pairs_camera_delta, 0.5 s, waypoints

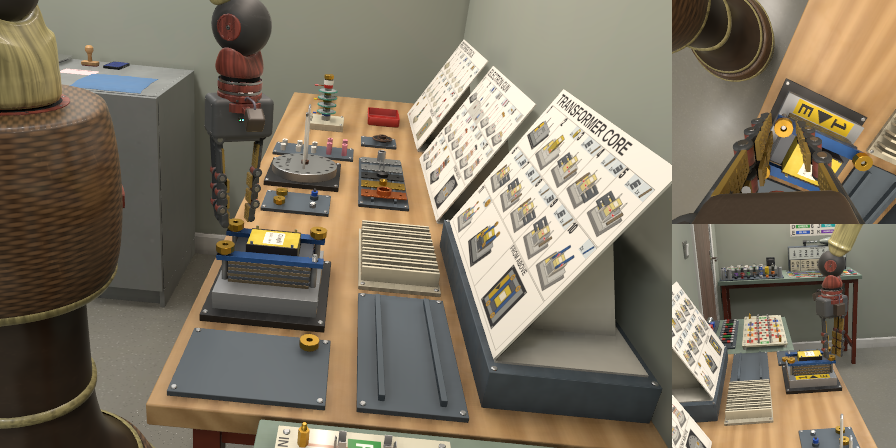R -156 -23 970, -9 91 41, 90 -10 43, 32. Base. Camera 498, 9 -91 -41

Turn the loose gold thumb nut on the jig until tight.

position x=-2 y=+7 z=+3 rotation rx=+3.2 ry=-28.7 rz=-13.1 | base forward=+0 left=+0 turn_left=+0.0
